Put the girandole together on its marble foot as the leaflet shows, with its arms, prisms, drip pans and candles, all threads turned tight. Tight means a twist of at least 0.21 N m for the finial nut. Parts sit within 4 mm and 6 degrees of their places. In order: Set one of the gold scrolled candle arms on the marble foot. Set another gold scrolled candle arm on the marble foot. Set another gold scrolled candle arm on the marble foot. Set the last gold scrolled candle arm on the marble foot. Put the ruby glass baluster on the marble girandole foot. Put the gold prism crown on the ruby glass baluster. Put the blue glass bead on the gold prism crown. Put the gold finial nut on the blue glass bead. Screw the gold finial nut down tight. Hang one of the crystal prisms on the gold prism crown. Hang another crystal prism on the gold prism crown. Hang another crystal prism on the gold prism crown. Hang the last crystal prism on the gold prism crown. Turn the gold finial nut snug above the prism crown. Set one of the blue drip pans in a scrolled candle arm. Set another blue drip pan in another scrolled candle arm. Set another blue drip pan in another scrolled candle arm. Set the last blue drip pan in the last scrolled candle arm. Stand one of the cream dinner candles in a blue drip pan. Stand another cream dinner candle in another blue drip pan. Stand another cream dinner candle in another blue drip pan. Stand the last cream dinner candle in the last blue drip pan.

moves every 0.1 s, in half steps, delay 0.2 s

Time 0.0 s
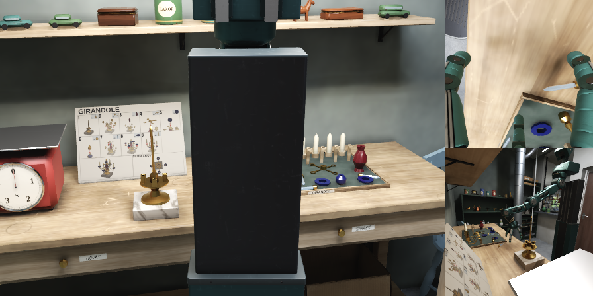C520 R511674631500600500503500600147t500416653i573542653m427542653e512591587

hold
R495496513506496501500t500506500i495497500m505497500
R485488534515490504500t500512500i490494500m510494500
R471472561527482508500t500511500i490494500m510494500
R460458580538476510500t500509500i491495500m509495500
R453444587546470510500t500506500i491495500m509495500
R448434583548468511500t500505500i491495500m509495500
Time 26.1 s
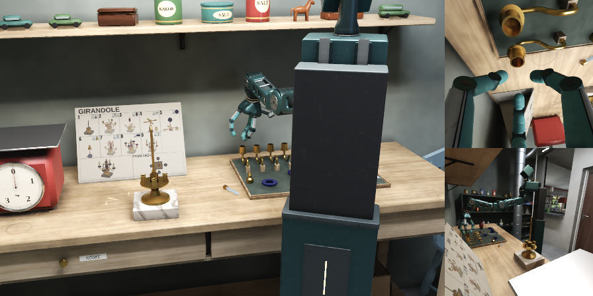C520 R518654723463592488458472414039t500472653i524514652m476514652e555603653

R456470510487552538500
R460472512486552536500
R467474515486552536500
R471476517485552534500
R477478520484552533500
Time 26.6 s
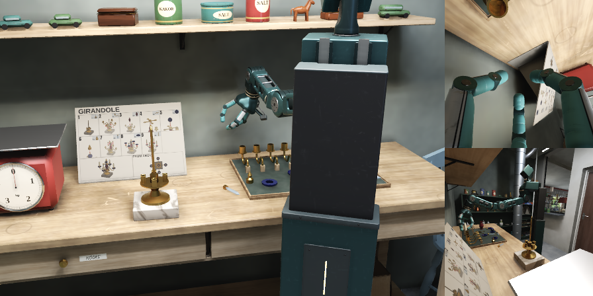C520 R505644726433574504437447443039t500472653i524514652m476514652e555605653

R481478522482552531500
R487480521481552532500
R493480522481554532500
R497484521478554532500
R502486521477552530500
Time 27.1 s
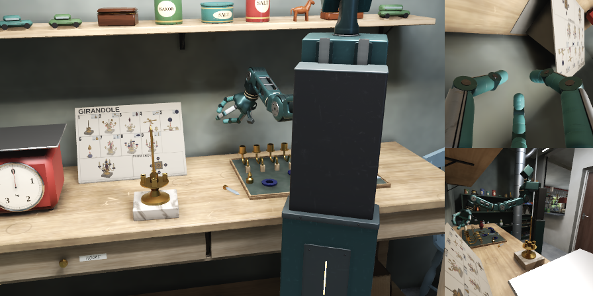C520 R499638732422554530440422484039t500472653i524514652m476514652e556609651

R506490520476552528500
R512494518476552528500
R516496516476552528500
R520498515475552527500
R523498513474552525500
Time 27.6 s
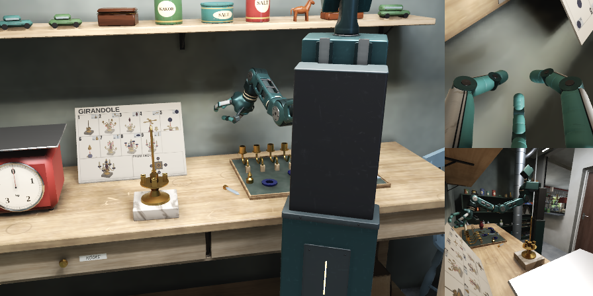C520 R500634738430543557466410526039t500472653i524514652m476514652e556613650

R527500511474554525500
R529502507475554527500
R529504504475552527500
R531506503472552526500
R533508499472552526500
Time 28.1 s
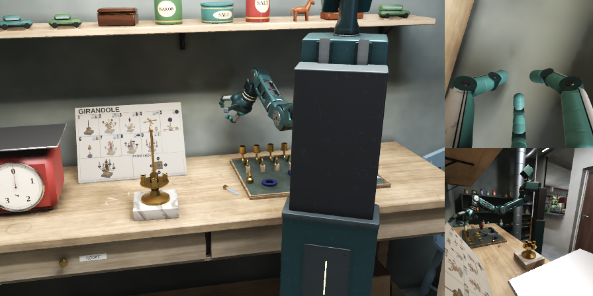C520 R508634742455545577512417555039t500472653i524514652m476514652e557617648

R532510493472552526500
R528514488471552525500
R528514484469552526500
R524516479469550526500
R524518474467548527500
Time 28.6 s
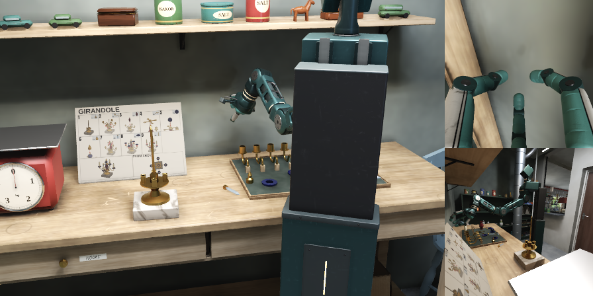C520 R517637740481558579557441557039t500472653i524514652m476514652e558620647

R519518471467548527500
R515522466465548526500
R510524462464546525500
R505528458462546526500
R501530458462546526500
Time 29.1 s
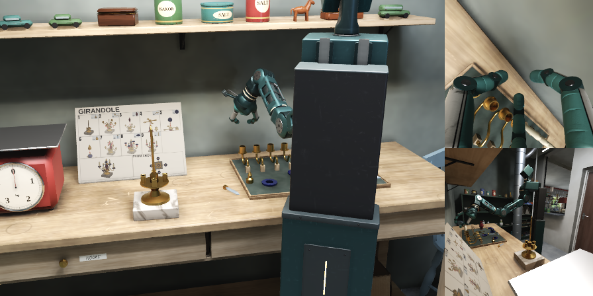C520 R522643732497578563589474537039t500472653i524514652m476514652e559623646

R496540459462542526500
R494554463465536523500
R492560474473528518500
R495554489485516510500
R498540497
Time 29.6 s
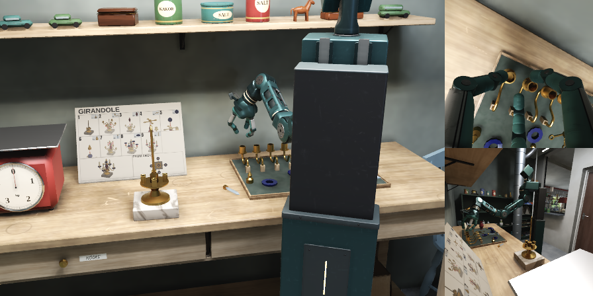C520 R522653722496593538600501508039t500472653i524514652m476514652e560626644

R500520500
R500506500500500500500
hold
hold
R499516506
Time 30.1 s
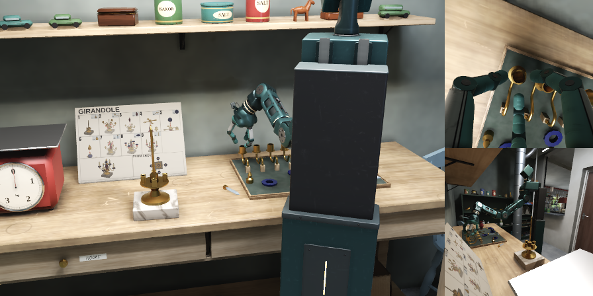C520 R521661720495595531600505501039t500472653i524514652m476514652e561629643

R499530510
R501536509
R501528504
R500518500
hold
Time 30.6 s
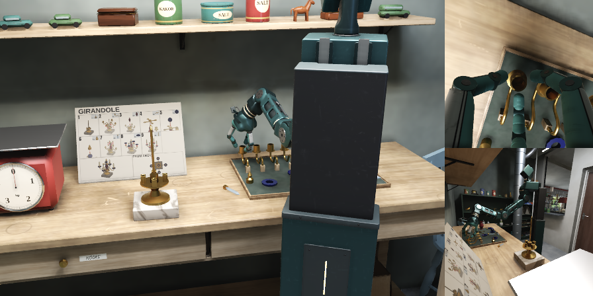C520 R521668722495595531600505501039t500472653i524514652m476514652e561629642

hold
Rt500503500i498499500m502499500
Rt500505500i496498500m504498500
Rt500505500
Rt500505500i496498500m504498500
Rt500505500i496498500m504498500
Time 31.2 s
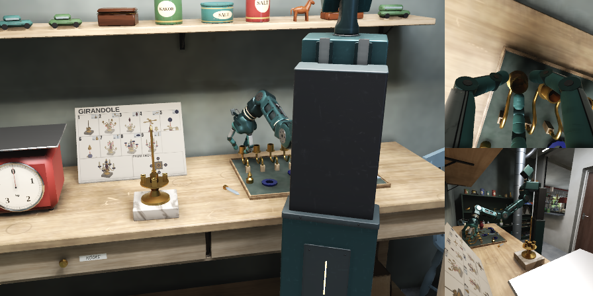C520 R521669721495595531600505501034t500475653i522513652m477513652e561630642

Rt500505500i496498500m504498500
Rt500501500i498499500m504498500
Rt500505498i494497498m505497498
Rt500515492i482489489m517490490
Rt500520490i476486485m523487486
Rt500519490
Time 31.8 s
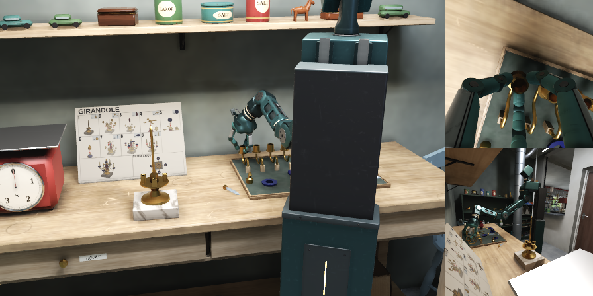C520 R521668721495595531600505501023t500481653i518511653m483510652e561630642

Rt500520490i476486485m522487486
Rt500522488i474485482m525485483
Rt500524486i471483480m528484481
Rt500525485i470482478m529483479
R499500503
R499500506489500498500
R499498506481500496500
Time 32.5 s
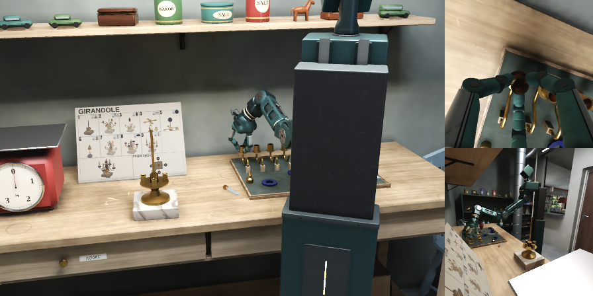C520 R521668721495595531600505500020t500482652i517510652m484509651e561629642

R500494507475498495500
R500494507475498495500
R501488504484500498500
R501484502
R500484500i471483480
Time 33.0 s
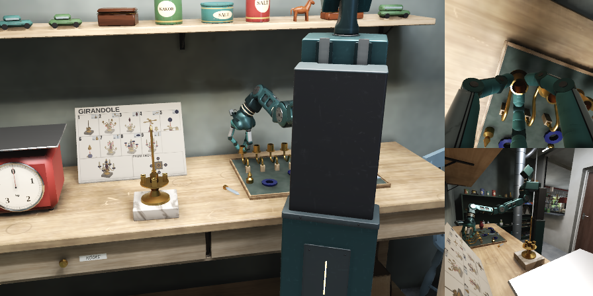C520 R521668722498599512600502500020t500483652i516509651m484509651e559611652

R500486500
R499490498
R501488497502500499500
R501488497504500499500
R501488497
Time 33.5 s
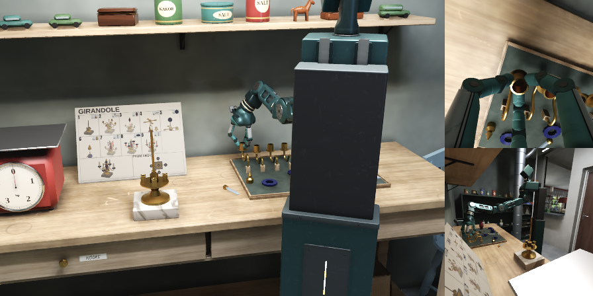C520 R520664722498599513600502500020t500483652i516509651m484509651e559612652

R501488497503498501500
R502486499503498501500
R502488499503500501500
R502490499503500501500
R500492500
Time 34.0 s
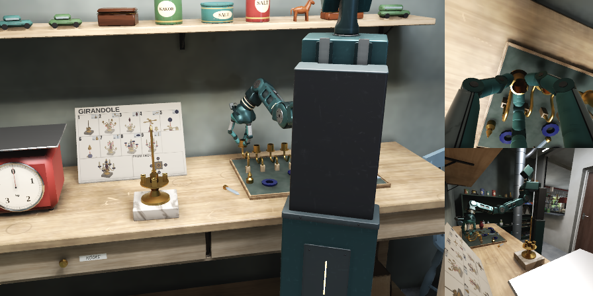C520 R521661722497599516600503500020t500483652i516509651m484509651e560615650

R500496500
hold
hold
R477488491502500499500
R451478480503500498500
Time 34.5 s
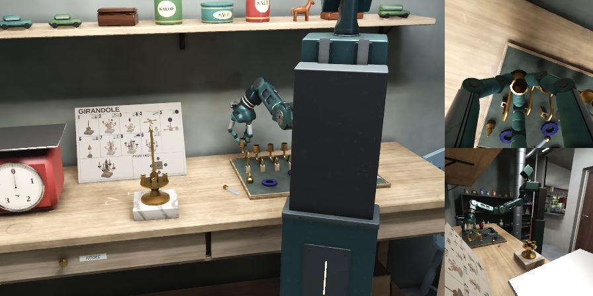C520 R521660722497599517600503501020t500483652i516509651m484509651e560615650

R420466467502500496500
R402458458504500495500
R392450447506500498500
R395450441507502500500
R396450435506502501500i472482480m528483479
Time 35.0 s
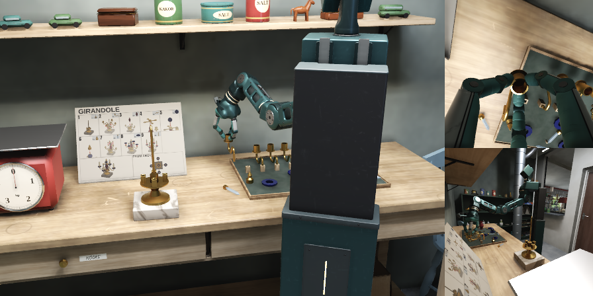C520 R503653715500598520600500501020t500483652i516509651m484509651e550614647

R398448431504502502500
R401448425505502504500
R406450421504502507500
R410452416504502507500i472482480m528482479
R415452413503504508500i472482480m528482479
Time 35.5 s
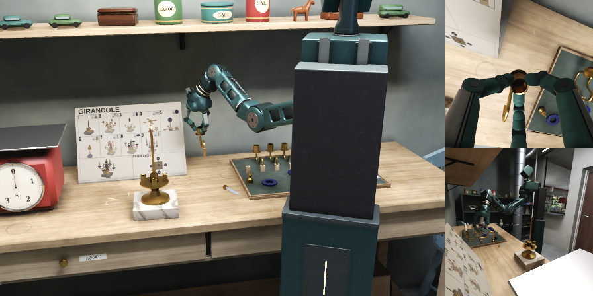C520 R473638695497597525600503499020t500483652i516509651m484509651e531613635

R419454408502504511500t500525485i472482480m528482479
R422458406503504512500i472482480m528482479
R425464399502502513500i472482480m528482479
R429476398499502513500i472482480m528482479
R441500412499502513500i472482480m528482479
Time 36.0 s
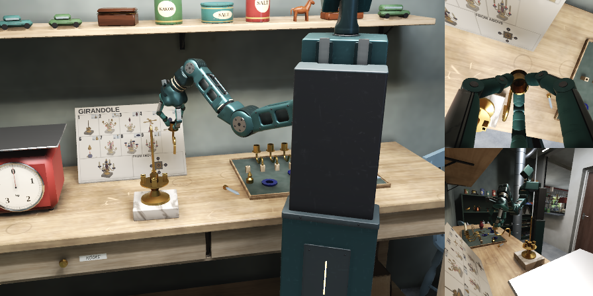C520 R451627670489595528599513496019t500483652i516509651m484509651e518612622

R456524431499502510500i472482480m528482479
R476536461i472482480m528482479
R493536486499500503500i472482480m528482479
R500524500i472482480m528482479
Ri472482480m528482479
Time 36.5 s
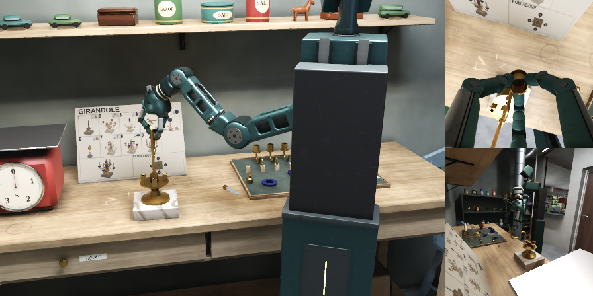C520 R441631655483594528598519494019t500483652i516509651m484509651e515617612

Ri472482480m528482479
R502500499i472482480m528482479
Ri472482480m528482479
R502508499i472482480m528482479
R503514498i472482481m528482479
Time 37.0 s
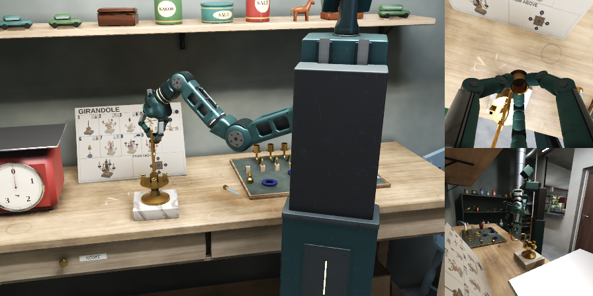C520 R441633655483594528598520494019t500483652i516509651m484509651e516619612

R503514498i472482481m528482479
R502508499i472482481m528482479
R503504501i472482480m528482479
R505504504501500497500i472482480m528482479
R501508504501500494500i472482480m528482479
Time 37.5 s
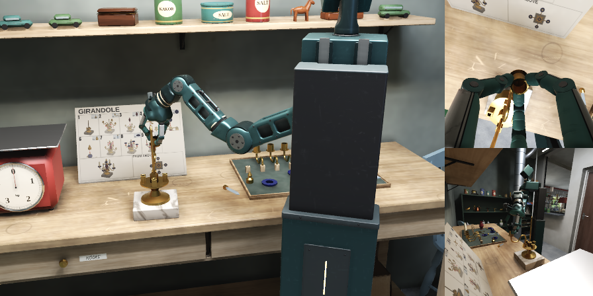C520 R441636655483594528598520494020t500483652i516510651m484509651e517621611

R493512504501500490500i472482480m528482479
R488516503503500486500i472482480m528482479
R485518503503500483500i472481480m528482479
R485522503502500484500i472481480m527482480
R489520502502500489500i472481480m527482480
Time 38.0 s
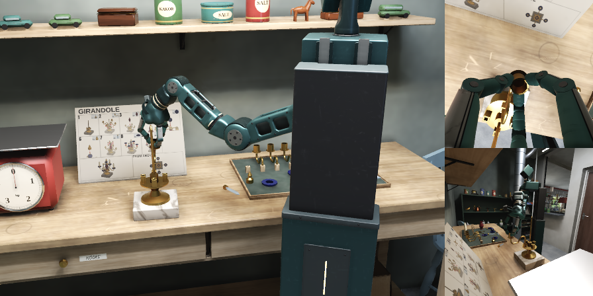C520 R440640656492595529599510494020t500483652i517510651m484509651e514616611

R494520502504500495500t500520489i478484486m521485486
R500520500t500518491i481486488m519487488
R501514502i480486487m519487488
R501506502i480485487m519487488
Ri480485487m519487488
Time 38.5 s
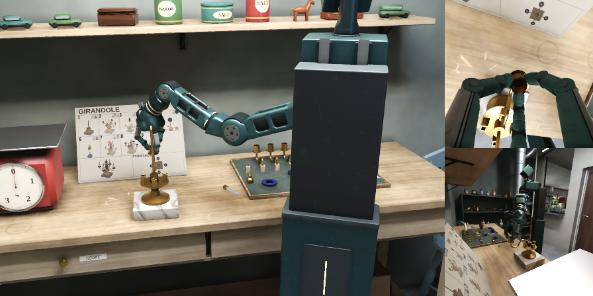C520 R438644656497595530600505494020t500482652i517510652m484509651e512614610

Rt500519490i480485487m518487488
Ri480485487m518487489
Ri480485487m518487489
Rt500510495i489492494m510493495
Rt500499500i499500500m501500500
Ri501500500m499500500
Rt500499500i501501500m499501500
Rt500499500m498501500
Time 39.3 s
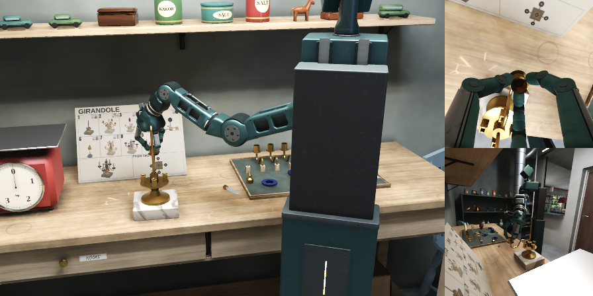C520 R438645657497595530600505494023t500480652i519511653m484510651e513615610

Rt500498499i501501499m498501500
Rt500494499i504502499m495503500
Rt500495500m496502501
Rm497502501
Rm498501501
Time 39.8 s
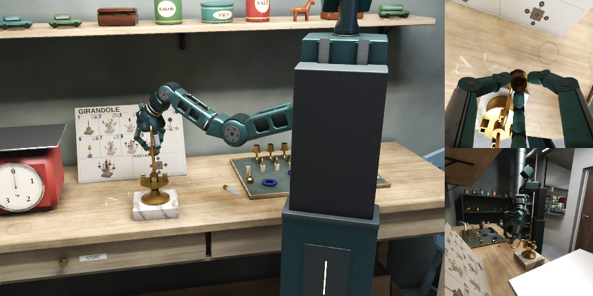C520 R438645656497595531600505494029t500477652i521512652m481511651e513615610

R501486497i500500501
R501464494
R504438502505498497500t500498500i501500500m498501500
R514416517513492494500
R526412543524486489500
